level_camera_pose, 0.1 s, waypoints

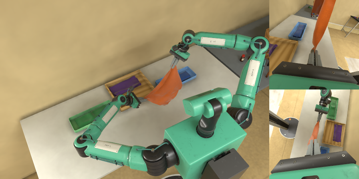R 212 1096 1103, -38 90 -21, -76 -17 62, 2. L 35 1347 1035, 77 48 41, 49 -3 -87, 2. Base. Camera 1566, -2 77 64, 100 2 0
R553774526462590479424483562002 L509837509577548541549497413002 B500500500

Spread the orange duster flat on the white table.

R554778526456586476429482568000 L504835507573556539549497413000
